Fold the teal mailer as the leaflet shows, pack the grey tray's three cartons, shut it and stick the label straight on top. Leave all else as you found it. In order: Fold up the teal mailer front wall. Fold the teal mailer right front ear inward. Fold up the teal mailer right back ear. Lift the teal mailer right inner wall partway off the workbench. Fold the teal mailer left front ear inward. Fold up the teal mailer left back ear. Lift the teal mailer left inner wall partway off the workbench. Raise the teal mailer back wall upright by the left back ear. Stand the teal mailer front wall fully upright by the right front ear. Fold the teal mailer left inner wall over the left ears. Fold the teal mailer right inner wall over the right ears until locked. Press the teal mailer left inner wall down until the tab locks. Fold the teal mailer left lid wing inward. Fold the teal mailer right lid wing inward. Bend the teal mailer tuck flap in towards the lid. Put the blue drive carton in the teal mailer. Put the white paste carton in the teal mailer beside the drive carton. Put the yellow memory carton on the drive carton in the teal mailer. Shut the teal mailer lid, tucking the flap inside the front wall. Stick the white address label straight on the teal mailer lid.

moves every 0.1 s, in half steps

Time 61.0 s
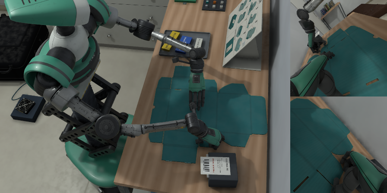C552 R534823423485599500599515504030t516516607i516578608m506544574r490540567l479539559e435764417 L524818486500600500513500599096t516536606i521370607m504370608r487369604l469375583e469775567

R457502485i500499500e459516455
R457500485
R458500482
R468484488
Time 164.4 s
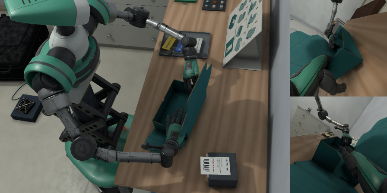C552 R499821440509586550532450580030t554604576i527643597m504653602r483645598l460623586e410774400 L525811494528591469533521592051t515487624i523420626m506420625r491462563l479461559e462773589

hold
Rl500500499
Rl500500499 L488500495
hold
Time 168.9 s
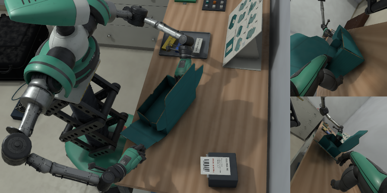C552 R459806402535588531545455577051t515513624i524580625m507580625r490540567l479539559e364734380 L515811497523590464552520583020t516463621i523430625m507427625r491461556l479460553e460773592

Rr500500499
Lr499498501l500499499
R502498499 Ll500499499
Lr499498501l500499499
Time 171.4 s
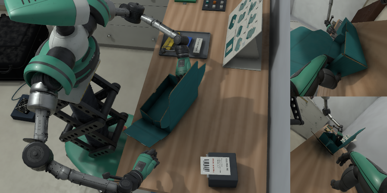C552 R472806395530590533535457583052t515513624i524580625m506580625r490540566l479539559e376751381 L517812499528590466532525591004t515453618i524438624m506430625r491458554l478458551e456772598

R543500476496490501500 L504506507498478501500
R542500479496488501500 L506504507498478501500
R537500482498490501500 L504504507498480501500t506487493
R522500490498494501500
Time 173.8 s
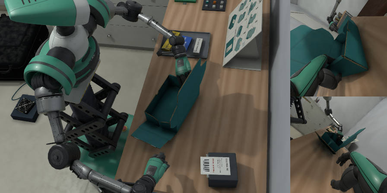C552 R481806390526590534529459587052t515513624i524580625m506580625r490540566l479539559e393770391 L517813501533589468516528595006t516455619i523437625m507430625r490458555l478458551e453772602

R472500520502508499500e457536516 L500502500500500500500
R438500541506518498500 L500504500499500502500i499504499
R415496555507524496500 L500504500t508495498
R411494563507526496500e358530535 L499504498498500501500
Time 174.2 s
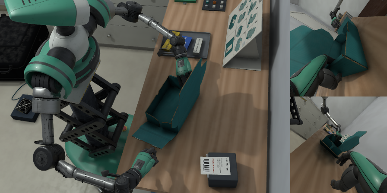C552 R469806398532589532539456581052t515513624i524580625m506580625r490540566l479539559e375776393 L518814501531589467516529594006t516455619i523437625m506430625r490458555l478458551e453772602

R411496563508526498500e368534555 L499504498498500501500
R411498563508526498500 L502506499499500502500
R432498547508520498500 L502504501499500502500
R464498522504510499500 L502500499
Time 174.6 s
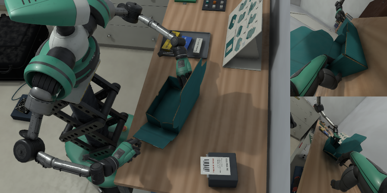C552 R454805409539587530551452572052t515513624i524580625m506580625r490540566l479539559e350781406 L517815501530589465517531594006t516455619i523437625m506430625r490458555l478458551e452773601

hold
R502502499
hold
hold
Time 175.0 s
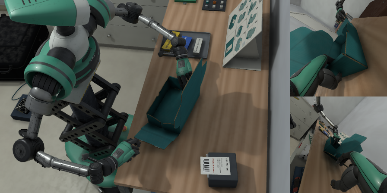C552 R453805409539587530551452572052t515513624i524580625m506580625r490540566l479539559e349781407 L518815501530589465517531594006t516455619i523437625m506430625r490458555l478458551e452773601

R498500501
R498500501
R498500501
hold
L499498502
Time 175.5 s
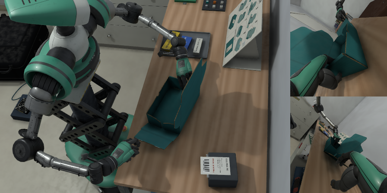C552 R453805409539587531551452572052t515513624i524580625m506580625r490540566l479539559e349781407 L518815501530589465517531594006t517455619i523437625m506430625r490458555l478458551e452773601

hold
R506504498502498499500 L500500500t508489495i499507498m499514495
R532522487505490497500 L502506499t509479487i498513495m499519491
R557536481509482494500 L502508499t509478486i498514495m499520491
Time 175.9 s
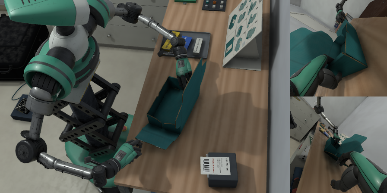C552 R457808408539586535546450573052t515513624i524580625m506580625r490540566l479539559e352782405 L517815501530589465517531594004t517454618i523437625m506431625r490458555l478458551e452773601

R569534494513482493500 Lt509475485i498517494m499523490
R565522520514488492500
R553502550516494490500 Lm498524490
R543486567518498489500
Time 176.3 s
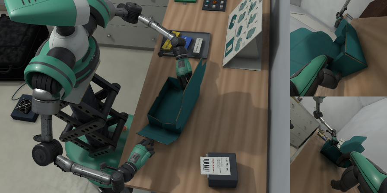C552 R469811414541578547537439570052t515513624i524580625m506580625r490540566l479539559e368786404 L518815501530589465517531593004t517453618i524438625m506431626r490458555l478458551e452773601

R537476571522500488500
R536472567526502487500e517526533
R534472567529500484500e518528537
R535476569527500485500m500503500
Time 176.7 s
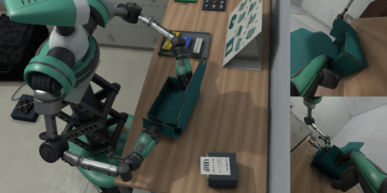C552 R476806426547566558531426559049t515513624i523576625m506579625r490540566l479539559e372792411 L518815501529589465517532593004t517453618i524438625m506431626r491458555l478458551e452773601

R538482575520500489500
R541486576i501508501
R534492567491500506500i501506500
R526496553476500512500
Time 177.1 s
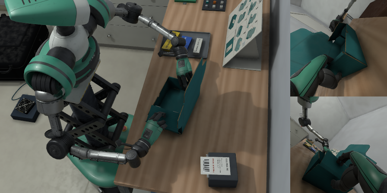C552 R485802443548563561530423556054t515513624i524584625m506581625r490540566l479539559e377796417 L518815501529589465517532593004t517453618i524438625m506431626r490458555l478458551e452774601

R520498538469500516500
R516502531467502517500i499498500m500499500
R513502526465502515500
R510504524465502515500i499497500
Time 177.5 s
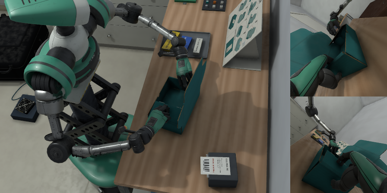C552 R487803448541579546537439570054t515513624i524583625m506581625r490540566l479539559e380792411 L518815501529589465517532593004t517453618i524438625m506431626r490458555l478458551e452773601

R509508520464502514500i500496500
R509512518466504511500
R505518517465504507500i500497500
R502522514468506502500
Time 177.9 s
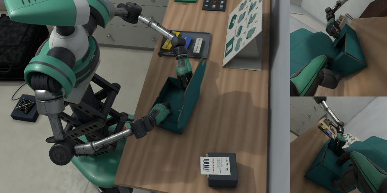C552 R489806451535591521544465583052t515512624i524580625m506580625r490540566l479539559e384788405 L518815501529589465517532593004t517453618i524438625m506431626r490458555l478458551e452773601

R500516508479504499500
Rt500501500
Ri500500501
Rt501502500
R500502500501500498500t501501500m500497500
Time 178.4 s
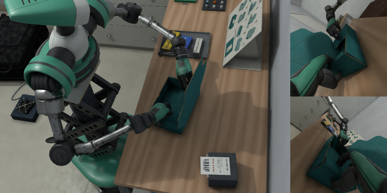C552 R489808452535592515545469584052t514512624i523579626m506580625r490540566l479539559e384788405 L518815501529589465517532593004t517453618i524438625m506431626r490458555l478458551e452774601

R501504496507500494500t501500500m500495500
R504506491510500491500 Lt510475484
R505506488512500489500i500500499m500495500
R505506488511502487500t500504500i500498499m500499500
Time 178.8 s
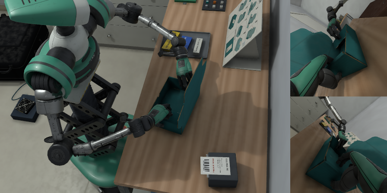C552 R489808451539590519543464583051t515512624i524580626m506576625r490540566l479539559e381789406 L518815501529589465517532593004t517453618i524438625m506431626r490458555l478458551e452774601

R505506486511502487500t500508499i500495499m500498499r500500498l500500499
R505508486512502489500r500500497l500500497
R505508486513502488500t500507500i500495500m500496499r500500497
R505508486513502488500i499495500m500496500r500500497l501500498e485508512
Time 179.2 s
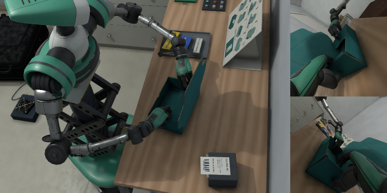C552 R490809449548584526540453578045t516516624i524578625m506575625r490540563l478539557e378791408 L518815501529589465517532593004t517453618i524438625m506431626r490458555l478458551e452774601

R505508486511500487500i499495500m500496500l501501498e488508511
R507508486511502487500t499505500i499494500m500495500r500501498
R507508486513502486500i500494499m500495499l500501498
R507510486512502489500i500494499r500501498
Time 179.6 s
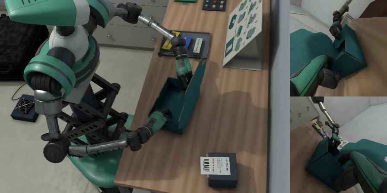C552 R491810447555577532536443574040t516519624i524576626m506573625r490541561l479540555e375793411 L517815501529589465517532593004t517453618i524438625m506431626r490458555l478458551e452774601

R505518488505502495500
R504526491
R502530493496500501500t500503499
R503528495493500504500t501503499m500495499
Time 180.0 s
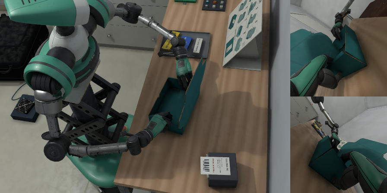C552 R491813446557575533535441573035t515522624i524572625m506572625r490541560l479541554e375794413 L517815501529589465517532593003t517453618i524438625m506431626r490458555l478458551e452774601

R503518497486500508500t501507499i499495500m500494500r500501498l500500499
R501516498478502512500t501507499m500493499l500501498
R502516499473500515500t500507499i500494499m500493499r499501498
R502516501473500515500t500506499i500494499m500493499r499501498l500501498
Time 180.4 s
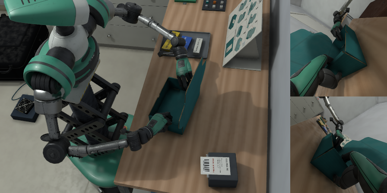C552 R491814445554581522538454580025t516529623i523569625m507569624r490542557l478542552e376791409 L517815501529589465517532593003t517453618i524438625m506431626r490458555l478458551e452774601

R503516503474498517500m500493499
R501518504475498517500t500503500i500496500
R501518502484500510500t500504499i500496499m499494499
R500518500493500506500t500505499
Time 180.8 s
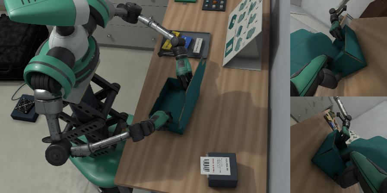C552 R491814445547588509541469586019t516531623i524566625m506566624r490543555l478542551e380788405 L517815501529589465517532593003t517453618i524438625m506431626r490458555l478458551e452774601

Ri499496499
Rm500495499
R501514498t501510497i499494499m500493498
R502504493493498506500t502516495i499490498m500490497r500499502l501499501
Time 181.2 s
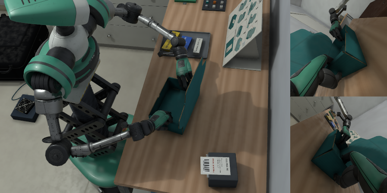C552 R491814445547588508541470586018t516532623i523565625m506565624r490543556l478542551e380788405 L517815501529589465517532593003t517453618i524438625m506431626r490458555l478458551e452774601

R506494490490496509500t502517495i499489498m500489497l501499502
R506492490487496507500t502517494i499488497m500488496r500499502
R502494491489498505500t501518493m499488496
R498498492489500505500t501520492i498487496m499487495
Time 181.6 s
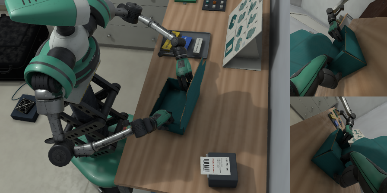C552 R492813444543590502540479589016t516533623i524565625m506565625r490542558l478541553e384786403 L517815500529589464517532593003t517452618i524437625m506431626r490458555l478458551e452774601

R498498492489500505500
R498498492489500505500t501521492
R498498492489500505500t502522491i499485495m499486495
Rm499485494 Li496518493
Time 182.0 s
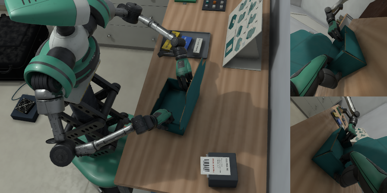C552 R492813444540592497540486591016t516534623i523565625m506565625r490542558l478541553e386785402 L517815500529589464517532593003t517452618i524437625m506431626r490458555l478458551e452774601

R498498492497502503500t501523490i498484494
R498500492t501524489i498483494
Rt501525489m500484494r500501499l500500499 L503504505
R500500492500500500500t502526488i498482494m500484493
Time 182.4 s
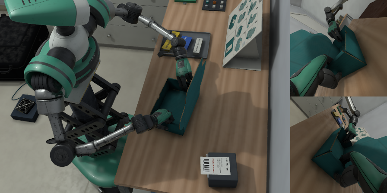C552 R492813444539592496541487590016t516534623i524565625m506564625r490542558l478541552e386785402 L517815500529589464518532593004t517452618i522436625m505431626r490458555l478458551e452774601

R499500490506500498500
R499498488513500495500t502528486i497481493m499483492
R499498488517498493500
R498496486517498493500t502529486i497480493m499481492r500500499
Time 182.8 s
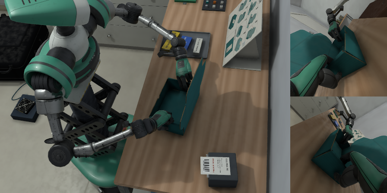C552 R492813443543590505539477589015t516535622i523565625m506565625r490543557l478541552e384786403 L517815500529589464518532593003t517452618i522436625m505431626r490458555l478458551e452774601

R500496485517500493500
R501496487516500492500t503529485i497478491m499479490l500501499
Lt508477485m500525488
hold
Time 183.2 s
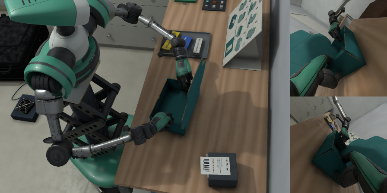C552 R492812443546588513537468587015t514536622i523566626m505566626r490543556l478542551e381787404 L517815500529589464517532593003t517452618i522436625m506431626r490458555l478458551e452774601

Rt505528486m500477488r500501499
hold
R498496492504502499500
R497496490512502497500
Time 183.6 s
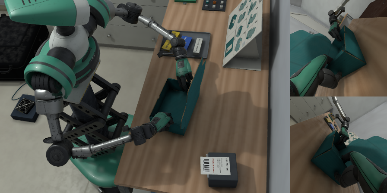C552 R492812443547588513537467587015t515536622i523566626m508566626r490543556l478542551e381787404 L517815500530589464517532593003t517452618i522436625m508431626r490458555l478458551e452774601

R497498488517500493500
R497498488520500491500
R497498488522502490500t504527487
R497496488524502490500
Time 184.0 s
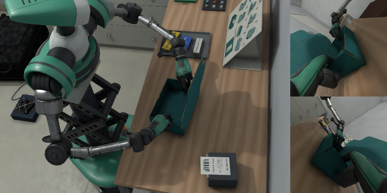C552 R492813442551582525535453581014t514538621i523566626m509568626r490543556l478542551e379789407 L517815500530589464517532593003t517452618i523436625m508431626r490458555l478458551e452774601

R497496488522500490500t505525488m496475487
R499496490515500494500
hold
Rt510524489m504473485
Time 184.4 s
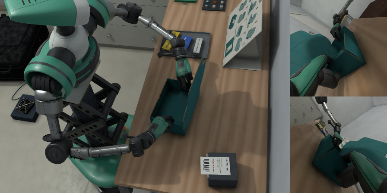C552 R492813442553579531533447578014t510538620i522566626m500568627r490543556l478542551e378791409 L517815500530589464517532593003t518451618i523436625m508431626r490458555l478458551e452774601

R499492490
hold
R497494488
R496494486
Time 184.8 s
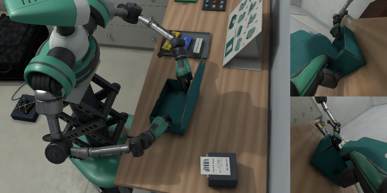C552 R492813442553579531534447577014t515538621i524566626m512567627r490543556l478542551e378791409 L517815500529589464517532593003t518451618i523436625m508431626r490458555l478458551e452774601

R496492485
R495492483t506524489i496477490m493473485
hold
Rt507523490 Lt507479486i498520493
R498494486
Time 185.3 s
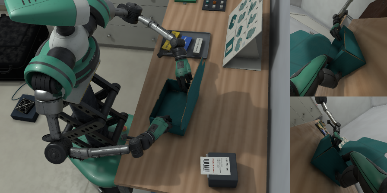C552 R491812441553579531534446577014t514538621i523567626m509568627r490543556l478542551e377791409 L517815499529589464518532593003t518451618i523435626m508430626r490458555l478458551e452774601

hold
R499494488499500498500t506516494i498483494m496479490
R500494494492498502500t502505499i500495499m499494498
R504492499486498504500t500499500i500501500m501500500
R505494505483496507500t500499500m501501500 L507504511502498499500
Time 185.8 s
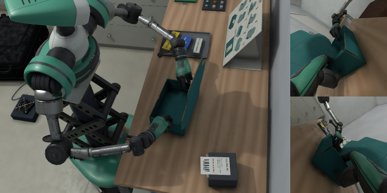C552 R492812441552581528533450580016t514538621i524568626m508570627r490543556l478542551e379790407 L517815500530589464517532593003t518451618i524435626m508430626r490458555l478458551e452774601

R506496509481496507500t500498500i499500499m501501499
R505498511475496509500t500497500i499501499m500501499
R505500511470498510500t500492501i500504500m500505499r500499502l500499501
R505502511466500513500t500488502i500504499m498504498r500498504l501498503
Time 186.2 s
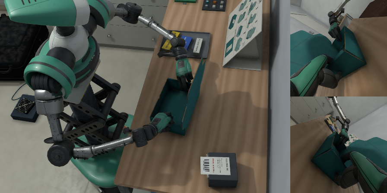C552 R493812443546588513534469589025t514533622i523573626m509573627r490543556l478542551e383787403 L517815500530589465517531593003t518452618i523436625m508431626r490458555l478458551e452774601

R505504511466500513500t501488502i500503499m498502498r500496505l501498506
R503504512466500513500t501493502i500501499m498499499r500498506l500500504
R503506512468500513500i501500500m499498500r500500504l500500502
R504512509468500513500m499498500r500501503l500500502
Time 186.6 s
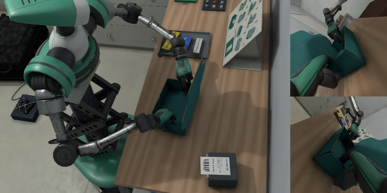C552 R493813444537592492536494593038t515522624i523576625m507574625r490540562l478540556e391784402 L517815500530589465517531593003t518452618i523436625m508431626r490458555l478458551e452774601

R504518507470500512500t500499500i501499500r500500503
R502516506481500507500i500498500r500500503
Rt500503500i500501500m500497500r500500505l501499502
Rt500504500m500495500
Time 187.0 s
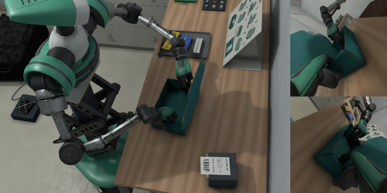C552 R494814444533592478537508593037t515522624i524575625m507573625r490540561l478540558e396783402 L517815500530589465517531593003t518452618i523436625m508431626r490458555l478458551e452774601

Li498518494m497525487
Rt500503500m500501500
Rt500503500
Rt500503500
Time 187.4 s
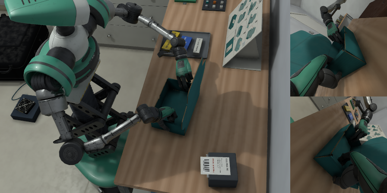C552 R494815445533592478536509593033t515526624i524577625m507571625r490541564l479539559e396783402 L517815500530589465517531593003t517452618i524436625m505431626r490458555l478458551e452774601

Rt500503500
Rt501508498i499496500m500494499r500500502
Rt502523493i499488499m499487496r500500499l500501498
Rt504536484i498481496m499480492r500500497l501500497
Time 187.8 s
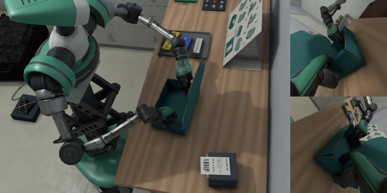C552 R493815445533592478536509593027t515529624i523572625m506568625r490541563l479539559e396783402 L517815500529589465517531593003t517452618i524437625m504431626r490458555l478458551e452774601

Rt504537482i498483495r500501498l501500497
Rt505539481i499487496m499485494r500501498l501500498
Rr500501498l501500498
Rr500500498l500500498
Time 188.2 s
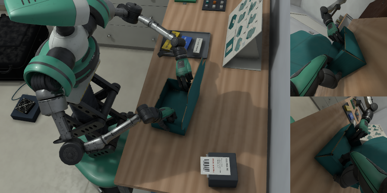C552 R493815444533592478536510593019t515531624i523566624m505565623r490544561l479539556e396783402 L517815500529589465518531593003t517452618i524437625m504431626r491458555l478458551e452774601

R501508502502500501500r500500498l500500498
Rt505538481m500485494r500500498l500500498
hold
Rr500500498l500501498
